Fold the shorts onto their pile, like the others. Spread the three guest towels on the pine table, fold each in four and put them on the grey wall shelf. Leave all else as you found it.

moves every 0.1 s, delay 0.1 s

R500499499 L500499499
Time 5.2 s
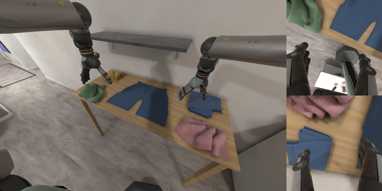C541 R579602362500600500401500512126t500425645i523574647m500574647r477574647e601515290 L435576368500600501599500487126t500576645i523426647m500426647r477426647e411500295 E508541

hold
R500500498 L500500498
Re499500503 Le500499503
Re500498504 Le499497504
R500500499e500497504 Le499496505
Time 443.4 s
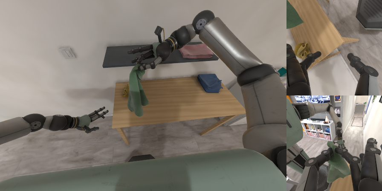C553 R499561336419531449447500585001t500490646i523588641m500509648r477578645e606559315 L428658311550580533452558433069t500544645i523397629m500458646r477397629e359557233 E494552

hold
hold
hold
hold
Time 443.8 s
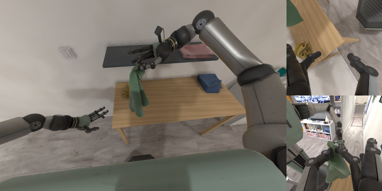C553 R499561336419531449447500585001t500490646i523588641m500509648r477578645e606559315 L428658311550580533452558433069t500544645i523397629m500458646r477397629e359557233 E494552

hold
hold
hold
hold
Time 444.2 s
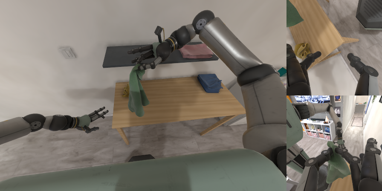C553 R499561336419531449447500585001t500490646i523588641m500509648r477578645e606559315 L428658311550580533452558433069t500544645i523397629m500458646r477397629e359557233 E494552

hold
hold
hold
hold
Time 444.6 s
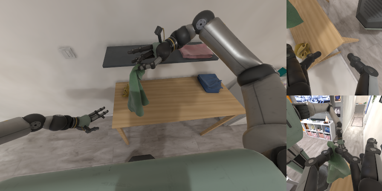C553 R499561336419531449447500585001t500490646i523588641m500509648r477578645e606559315 L428658311550580533452558433069t500544645i523397629m500458646r477397629e359557233 E494552

hold
hold
hold
hold
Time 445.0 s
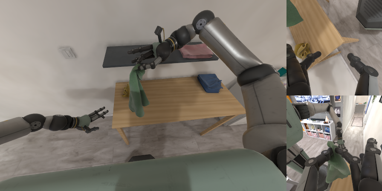C553 R499561336419531449447500585001t500490646i523588641m500509648r477578645e606559315 L428658311550580533452558433069t500544645i523397629m500458646r477397629e359557233 E494552

hold
hold
hold
hold
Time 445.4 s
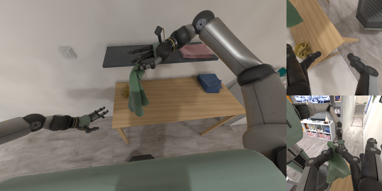C553 R499561336419531449447500585001t500490646i523588641m500509648r477578645e606559315 L428658311550580533452558433069t500544645i523397629m500458646r477397629e359557233 E494552

hold
hold
hold
hold
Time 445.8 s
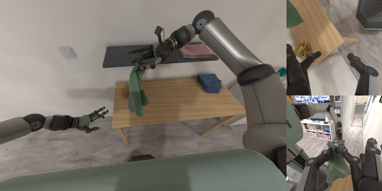C553 R499561336419531449447500585001t500490646i523588641m500509648r477578645e606559315 L428658311550580533452558433069t500544645i523397629m500458646r477397629e359557233 E494552

hold
hold
hold
hold
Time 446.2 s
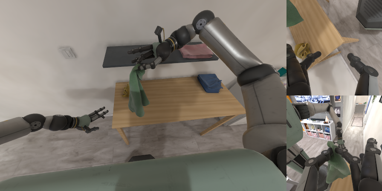C553 R499561336419531449447500585001t500490646i523588641m500509648r477578645e606559315 L428658311550580533452558433069t500544645i523397629m500458646r477397629e359557233 E494552

hold
hold
hold
hold
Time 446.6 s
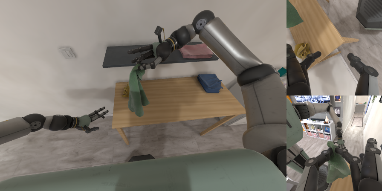C553 R499561336419531449447500585001t500490646i523588641m500509648r477578645e606559315 L428658311550580533452558433069t500544645i523397629m500458646r477397629e359557233 E494552

hold
hold
hold
hold
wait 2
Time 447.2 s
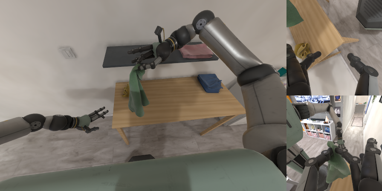C553 R499561336419531449447500585001t500490646i523588641m500509648r477578645e606559315 L428658311550580533452558433069t500544645i523397629m500458646r477397629e359557233 E494552

hold
L501499500499499498500t500501500m500498500
L501499500496498497500t500505500m500495500
L501499500493497495500m500495500
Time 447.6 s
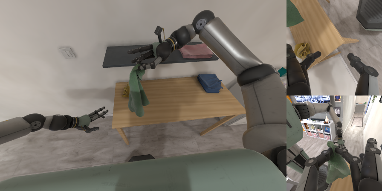C553 R499561336419531449447500585001t500490646i523588641m500509648r477578645e606559315 L428658311551579532454557432070t500545645i523397629m500457646r477397629e358557234 E494552

R501499499 L501498502492496493500
L501498503490495492500
L502499502488495491500
L503498502488495490500
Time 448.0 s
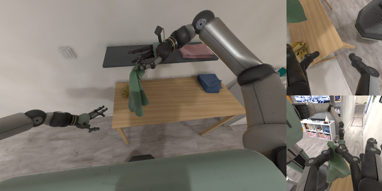C553 R499561336419531449447500585001t500490646i523588641m500509648r477578645e606559315 L428658312558577525465552422078t500549645i523397629m500453646r477397629e359558237 E494552

L503498502488495490500
L502498502488494490500
L503498502488494490500
L504498501487495490500
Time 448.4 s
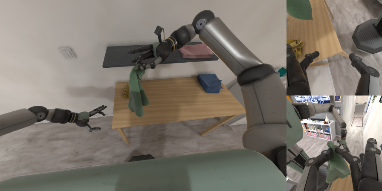C553 R499561336419531449447500585001t500490646i523588641m500509648r477578645e606559314 L429658313567572518478542412079t500549645i523397629m500453646r477397629e360559241 E494552

L504498501488495490500
L504497502488494490500
L504497501488495490500
L504498500489495489500
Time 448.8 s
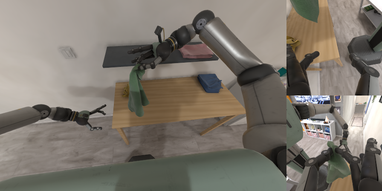C553 R499561336419531449447500585001t500490646i523588641m500509648r477578645e606559314 L431657314577563511491527404079t500549645i523397629m500453646r477397629e361561246 E494552

L504498500491495489500
L505498500494495487500
L506498500498495485500
L505498499499495484500
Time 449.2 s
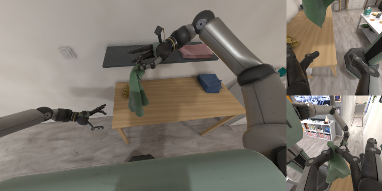C553 R499561336419531449447500585001t500490646i523588641m500509648r477578645e606559314 L433656315588547510503514401079t500549645i523397629m500453646r477397629e362564248 E494552

L506497499500495484500e503515500
L507498500500494484500
L507497500499494483500
L508497499499495483500
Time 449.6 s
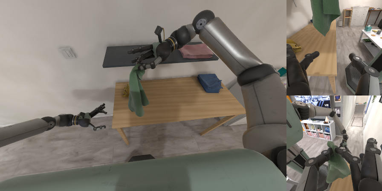C553 R499561336419531449447500585001t500490646i523588641m500509648r477578645e606559314 L436654315595525517514511402079t500549645i523397629m500453646r477397629e363571247 E494552

L508497499500495484500
L509497500500495484500
L509497500499495484500
L509497500499495485500
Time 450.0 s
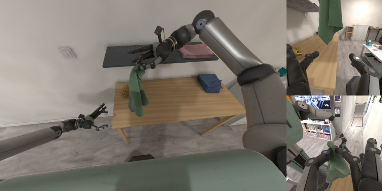C553 R499561336419531449447500585001t500490646i523588641m500509648r477578645e606559314 L439653315597501523523506403079t500549645i523397629m500453646r477397629e366583245 E494552

L507497500500495487500
L506498499500496490500
L505498499500498494500
L503498499500499497500
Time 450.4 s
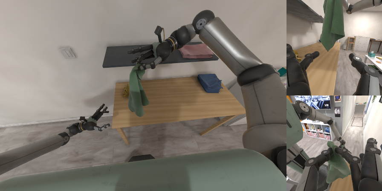C553 R499561336419531449447500585001t500490646i523588641m500509648r477578645e606559315 L442652315594484529529501404079t500549645i523397629m500453646r477397629e371595240 E494552

hold
hold
hold
R501498498500499500500 L503499501500501500500
R501497497 L505499503500503500500
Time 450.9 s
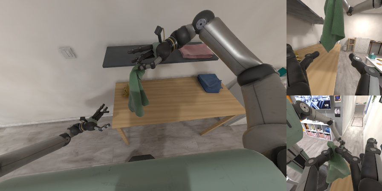C553 R499561336419531449447500585001t500490646i523588641m500509648r477578645e606559314 L442652316594483529530500405079t500549645i523397629m500453646r477397629e372596240 E494552

R501497496500498500500 L506499505500505501500
R501496495500498500500 L508499506500507501500
R501495494500497500500e498491501 L510498508500508501500
R501495494500497500500e500488501 L511499509500509502500
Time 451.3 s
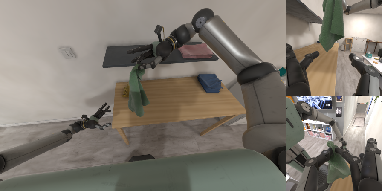C553 R499561335421531448445500584001t500490646i523588641m500509648r477578645e605558315 L444652317596483524524500403079t500549645i523397629m500453646r477397629e373597244 E494552

R502494494500497500500e500488502 L511498509500509502500
R502494494500497500500e498490501 L512498509500510502500
R501494494500497500500e497491502 L512498509500510501500
R501495494500497500500 L512498509500509501500
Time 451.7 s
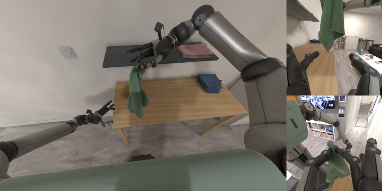C553 R499558333423531444441500581001t500490646i523588641m500508648r477578645e606553315 L449651322599485509509500400079t500549645i523397629m500453646r477397629e376596255 E494552

R501494493500497501500 L512499509501509502500
R501494493500497500500 L512498509501509502500
R501494493500497500500 L512498509500510502500
R501494494500497500500e496490502 L512498510500510502500
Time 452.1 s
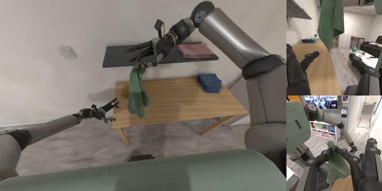C553 R500556331426531440437500578001t500490646i523588641m500508648r477578645e605550315 L454651326599487495495501400079t500549645i523397629m500453646r477397629e381596265 E494552

R501495494500497500500e498488501 L512498510500509501500
R501494494500497500500e499488501 L512499509500509501500
R501494493500497500500 L512499509500509502500
R501494493500497500500 L512498509501509502500
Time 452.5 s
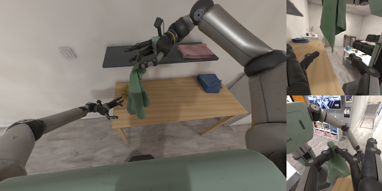C553 R500554329429531437434500575001t500490646i523588641m500508648r477578645e605547315 L459651330597489480480500402079t500549645i523397629m500453646r477397629e390596276 E494552

R501495494500497500500 L511498508501509501500
R501495495 L509499506500507501500
R500496496500498501500 L507498505500505501500
R500498496 L505498502500504501500
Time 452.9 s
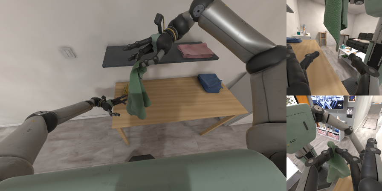C553 R500551327431531435431500573001t500490646i523588641m500508648r477578645e604544315 L463650334594491468468500405079t500549645i523397629m500453646r477397629e399596284 E494552

L503499500
R500499497 L501499500
hold
R500499498
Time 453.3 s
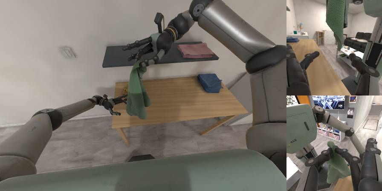C553 R500551326432531434430500572001t500490646i523588641m500508648r477578645e603544316 L465650335593491465465500406079t500549645i523397629m500453646r477397629e402596286 E494552

hold
hold
L500499498
R499499497
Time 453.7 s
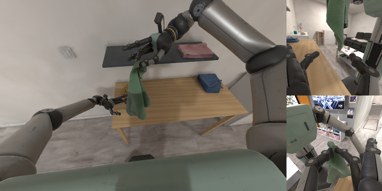C553 R500551326432531434430500572001t500490646i523588641m500508648r477578645e603544316 L465650335593491465465500406079t500549645i523397629m500453646r477397629e402596286 E494552

hold
hold
hold
hold
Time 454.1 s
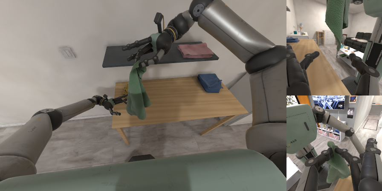C553 R500551326432531434430500572001t500490646i523588641m500508648r477578645e603544316 L465650335593491465465500406079t500549645i523397629m500453646r477397629e402596286 E494552

hold
hold
hold
hold
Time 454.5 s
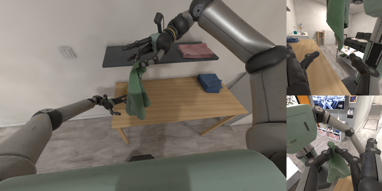C553 R500551326432531434430500572001t500490646i523588641m500508648r477578645e603544316 L465650335593491465465500406079t500549645i523397629m500453646r477397629e402596286 E494552

hold
L503498496t500498500m500501500
L506497493500499500500t500495500m500505500
L509496491500498500500t500494500
L511496489500498500500t500496500m500505500
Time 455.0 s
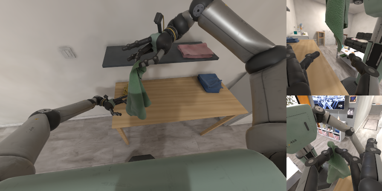C553 R500551326432531434430500572001t500490646i523588641m500508648r477578645e603544316 L466650333594491466466500406074t500547645i523397629m500455646r477397629e400596286 E494552

L515495487500497500500m500504500
L516495487500497500500t500498500
L517495486500497500500t500494500i500501501m500509500r500501501
L517495486500497500500t500499500i500500499m500501500r500500499
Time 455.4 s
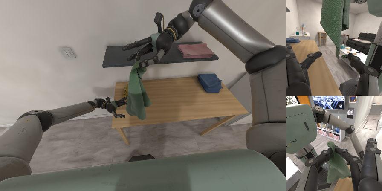C553 R500551326432531434430500572001t500490646i523588641m500508648r477578645e603545316 L472648329595491469469500405067t500544645i523397629m500459646r477397629e395593283 E494552

L515496487500497500500t500499500
L513496488500497500500
L509497491i500496496m500498500r500496497
L507497494501499500500i500496496r500496496
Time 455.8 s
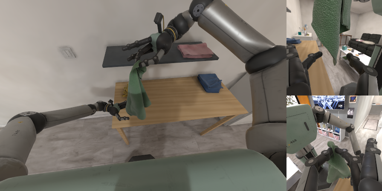C553 R500551326432531434430500572001t500490646i523588641m500508648r477578645e603544316 L480646324596491474474500404063t500542645i523401632m500461646r477401632e390591280 E494552

Li500496496
L501499498i500496496r500499499
Li500496496
L500499499i500496496
Lt500498500i500497497m500502500
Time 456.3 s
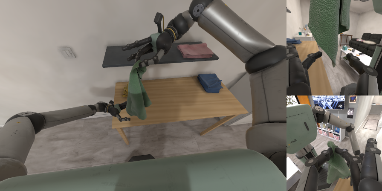C553 R500551326432531434430500572001t500490646i523588641m500508648r477578645e603544316 L481646323596491474474500403064t500542645i523401632m500460646r477397629e389591280 E494552

Lt500495500m500505500
hold
Lt500495500m500505500
Lt500495500i500496496m500505500
Lt500495500m500505500
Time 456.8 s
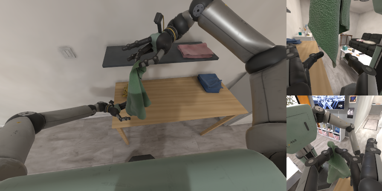C553 R500551326432531434430500572001t500490646i523588641m500508648r477578645e603544316 L481646323596491474474500403054t500537645i523402633m500465646r477397629e390591280 E494552

Lt500495500m500505500
Lt500495500m500505500
Lt500495500m500505500
Lt500495500m500505500
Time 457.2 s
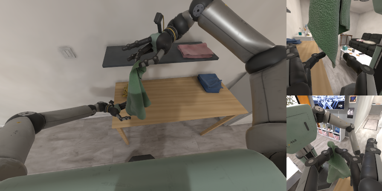C553 R500551326432531434430500572001t500490646i523588641m500508648r477578645e603544316 L481646323596491474474500403045t500533645i523402633m500470646r477397629e390591280 E494552

Lt500495500m500505500
Lt500495500m500505500
Lt500495500m500505500
Lt500495500m500505500
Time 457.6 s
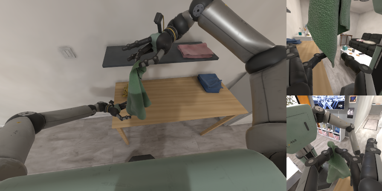C553 R500551326432531434430500572001t500490646i523588641m500508648r477578645e603544316 L481646323596491474474500403033t500527645i523402633m500476646r477397629e390591280 E494552

Lt500495500m500505500
Lt500495500m500505500
Lt500495500m500505500
Lt500495500m500505500
